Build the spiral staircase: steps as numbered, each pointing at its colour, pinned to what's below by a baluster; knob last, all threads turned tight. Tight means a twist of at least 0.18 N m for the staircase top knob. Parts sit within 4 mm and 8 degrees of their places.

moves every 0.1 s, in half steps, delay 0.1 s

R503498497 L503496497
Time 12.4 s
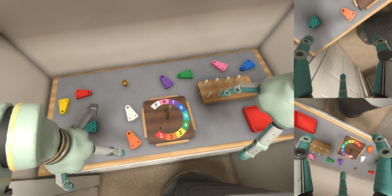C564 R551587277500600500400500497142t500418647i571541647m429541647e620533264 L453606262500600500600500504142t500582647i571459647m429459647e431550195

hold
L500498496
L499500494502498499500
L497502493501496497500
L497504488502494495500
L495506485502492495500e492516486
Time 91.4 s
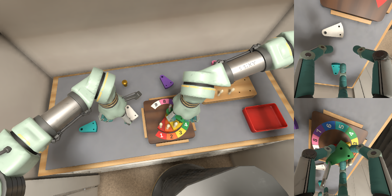C564 R521646301496600502494501400041t500471646i524513646m474514646e591566309 L462644301500600500577500436055t500536646i531482646m469482646e427570242

R504532498
hold
hold
hold
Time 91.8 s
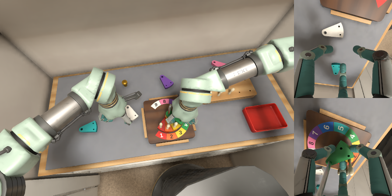C564 R521651301496600502494502400041t500471646i524513646m474514646e590570310 L462644301500600500577500436055t500536646i531482646m469482646e427570242

hold
hold
hold
Ri489490495m513488494
R503498501
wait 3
Rt500511496i491493496m510491495
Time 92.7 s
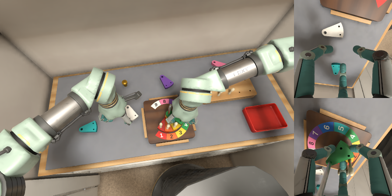C564 R521651301496600502494502400041t500471646i524513646m475514646e590570310 L462644301500600500577500436055t500536646i531482646m469482646e427570242

Rt500504499i497498499m503497499
Rt500499500i501500500m499500500
Rt500498500i502501500m498501500
Rt500497500i502501500m497501500
Rm498500500
hold
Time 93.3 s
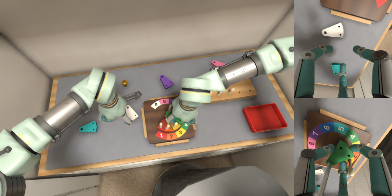C564 R521651301496600502494502400046t500468647i526514647m473516646e590570310 L462644301500600500577500436055t500536646i531482646m469482646e427570242

Ri502502500m500499500
Rm500500501
hold
R503492497m500501500
R503476497
R503454497
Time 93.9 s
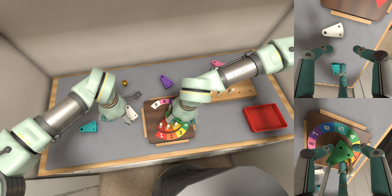C564 R521651301496600502494502400050t500467647i529516647m471516647e590570310 L462644301500600500577500436055t500536646i531482646m469482646e427570242

R502434499
R508424503
R531434521500498500500
R562452544499494498500
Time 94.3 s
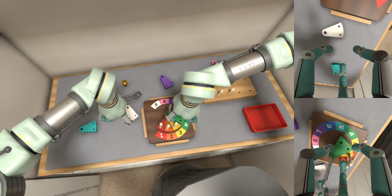C564 R521643301496600502494502400050t500467647i529516647m472517646e591565308 L462644301500600500577500436055t500536646i531482646m469482646e427570242

R593480570499492498500
R613498585499490498500
R624512593499488498500
R626516594499488498500
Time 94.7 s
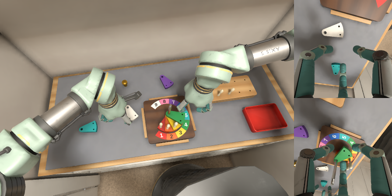C564 R533638310497600501498501400050t500467647i529516647m471517646e604562308 L462644301500600500577500436055t500536646i531482646m469482646e427570242

R627518596501488497500
R627518596501488497500e587514489
R627518596500488496500
R626518594500488496500
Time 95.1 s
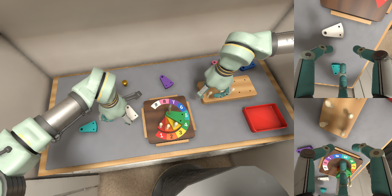C564 R553641326498600501505501400050t500467647i529516647m472517646e621565307 L462644301500600500577500436055t500536646i531482646m469482646e427570242

R620518590501488497500
R610516582501490497500
R590512567499492498500
R565508547499494498500
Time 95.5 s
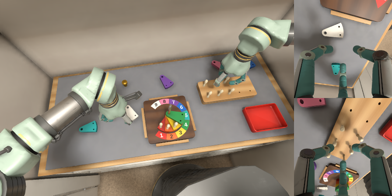C564 R573644341499600500511500401050t500467647i529516647m472517646e632567305 L462644301500600500577500436055t500536646i531482646m469482646e427570242

R538504526
R518500511
hold
hold
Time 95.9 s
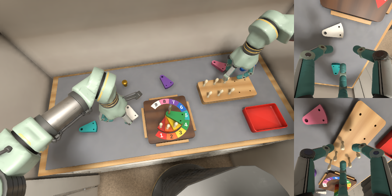C564 R581645347500600500514500401050t500467647i529516647m472517646e635569304 L462644301500600500577500436055t500536646i531482646m469482646e427570242

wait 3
R498498496
R496496495
hold
hold
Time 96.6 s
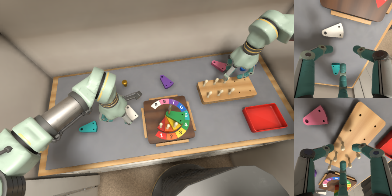C564 R581645347500600500514500401050t500467647i529516647m472517646e635569304 L462644301500600500577500436055t500536646i531482646m469482646e427570242

hold
hold
R499514498t500509500i492496500m507496500
R499530498t500512500i489494500m510494500
R501544497t500511500m510494500
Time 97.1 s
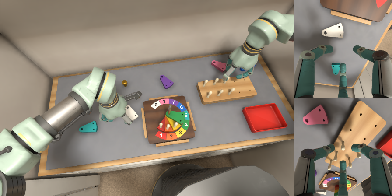C564 R581646347500600500514500401043t500471647i526515647m474515646e635569304 L462644301500600500577500436055t500536646i531482646m469482646e427570242

R501542497i495497500m504497500
R501530497t500501500i499500500m501499500
Rt500504498i495497498m504498498
Rt500501500i498499500m502499500
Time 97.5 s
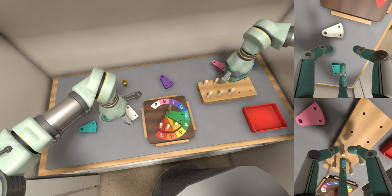C564 R581653347500600500514500401027t500479647i519511647m481511646e634573305 L462644301500600500577500436055t500536646i531482646m469482646e427570242

Rt500503499i496498499m503498499
Rt500505498i494497497m506497498
Rt500499501i501501501m500500501
Rt500502501i498499501m502499501 L487504495500492500500
